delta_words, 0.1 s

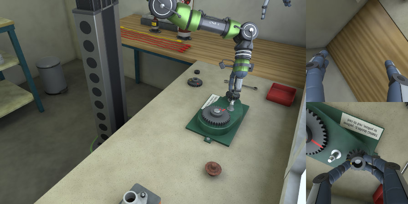R 350 526 784, 0 100 2, 16 -2 99, 26, tips 0 -21 144, 12 22 146, -12 22 146. L 671 316 1264, 41 91 -1, -89 39 -24, 126, tips 0 75 145, 12 -74 147, -12 -74 147. Base. Camera 629, 0 60 80, 100 0 0

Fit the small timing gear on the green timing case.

R right 1 down 6 close 15t500523491i500481494m500480493 L right 0
